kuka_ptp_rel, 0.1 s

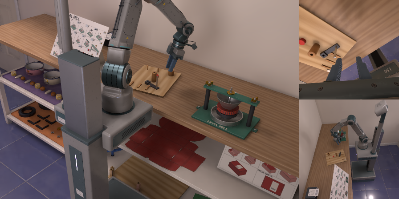R joints -20 24 -35 116 22 63 9, 435 -36 163, -25 17 -95, -60 -80 2, 32. Torso joints 591. Base. Camera -876 -844 929, 69 49 -53, 60 -80 4

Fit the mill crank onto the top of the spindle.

PTP_REL {A1 -1.32, A2 1.14, A3 1.97, A4 -0.54, A5 0.29, A6 0.29, A7 -0.25}
GRIP(35.1)
